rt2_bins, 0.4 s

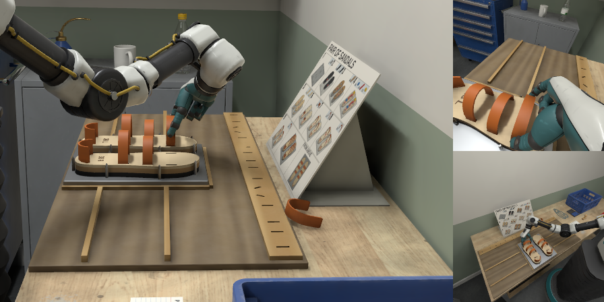R 595 -122 90, -29 36 -88, 76 65 1, 54, tips 16 0 125, 15 93 126, 7 45 62, -10 43 56, -22 42 51. Base. Camera -662 -1187 525, 78 56 -29, 59 -80 3

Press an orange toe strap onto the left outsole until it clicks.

0 127 127 122 128 128 128 150 128 128 128 128 128 128 128 128 128 128 128 128 128 128 128 128 128 128
